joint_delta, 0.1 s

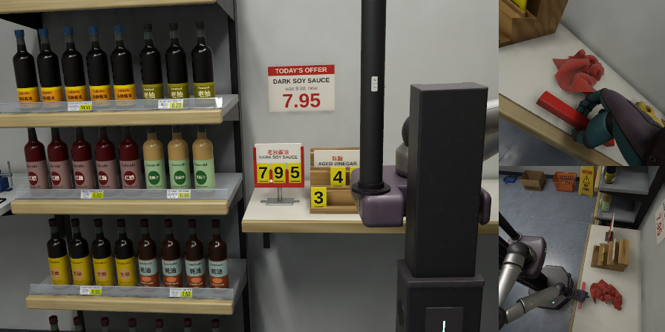R joints 84 79 51 125 -159 34 88, 426 -154 18, 5 0 -100, 100 -8 5, 32, tips 15 24 125, 24 70 125, 6 70 125, -10 40 66, -22 39 60. Torso joints 792. Camera -1272 354 656, 96 6 -26, 5 -100 -4

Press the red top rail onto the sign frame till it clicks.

R500500500500500500500490t500506500i500496500m500495500r500500500l500500500
